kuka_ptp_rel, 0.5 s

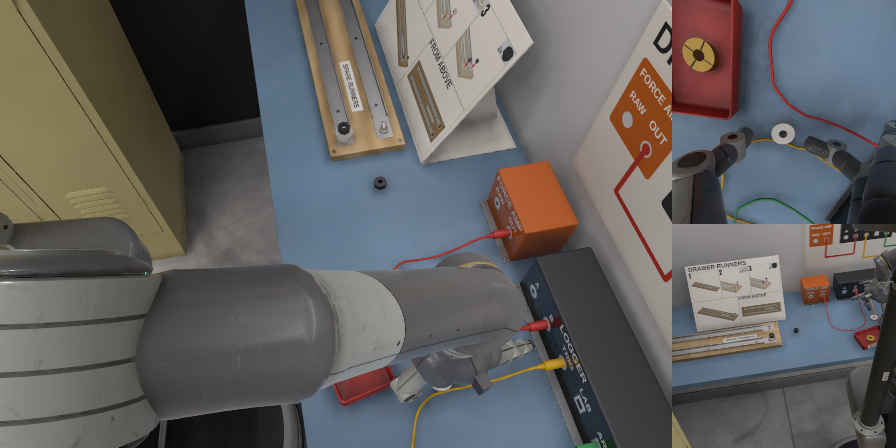R joints 37 42 42 108 -53 50 -11, 585 -37 35, 2 1 -100, 91 42 3, 65, tips 0 -53 176, 30 125 157, 0 36 163, -30 125 156. Torso joints 738. Camera 450 -239 820, -1 52 -86, 100 -6 -5

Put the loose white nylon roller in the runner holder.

PTP_REL {A1 0.00, A2 0.08, A3 -0.02, A4 -0.12, A5 -0.02, A6 0.06, A7 -0.08}
GRIP(29.6)
SET_thumb({thumb_x 0.0, thumb_y 20.3, thumb_z -10.1})
SET_index({index_x 0.0, index_y -3.4, index_z 3.4})
SET_middle({middle_x 0.0, middle_y -16.7, middle_z -6.7})
SET_ring({ring_x 0.0, ring_y -5.9, ring_z 4.9})
